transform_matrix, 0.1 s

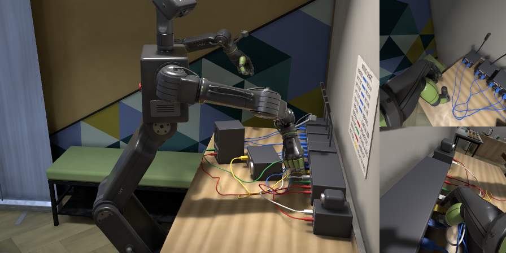R 542 -132 44, 36 -10 -93, -31 -95 -1, 14, tips 15 26 125, 15 67 126, 6 44 74, -10 40 66, -21 40 59. L 421 390 293, 29 -47 -84, -60 -77 23, 16, tips 17 -25 106, 17 -70 108, 6 -44 74, -10 -40 66, -22 -39 60. Base. Camera 13 -1622 794, 6 94 -35, 100 -6 0
right matrix: 0.880 -0.306 0.362 0.542 -0.289 -0.952 -0.104 -0.132 0.377 -0.013 -0.926 0.044; gripper: 0.014; thumb: 0.015 0.026 0.125; index: 0.015 0.067 0.126; middle: 0.006 0.044 0.074; ring: -0.010 0.040 0.066; little: -0.021 0.040 0.059
left matrix: 0.748 -0.599 0.285 0.421 -0.437 -0.769 -0.467 0.390 0.499 0.225 -0.837 0.293; gripper: 0.016; thumb: 0.017 -0.025 0.106; index: 0.017 -0.070 0.108; middle: 0.006 -0.044 0.074; ring: -0.010 -0.040 0.066; little: -0.022 -0.039 0.060
base: 0.000 0.000 0.000

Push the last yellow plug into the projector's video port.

right matrix: 0.881 -0.306 0.362 0.542 -0.288 -0.952 -0.103 -0.132 0.376 -0.014 -0.926 0.043; gripper: 0.005; thumb: 0.015 0.032 0.125; index: 0.015 0.061 0.126
left matrix: 0.748 -0.599 0.286 0.421 -0.437 -0.769 -0.466 0.390 0.499 0.224 -0.837 0.293; gripper: 0.017; thumb: 0.017 -0.025 0.107; little: -0.021 -0.039 0.059
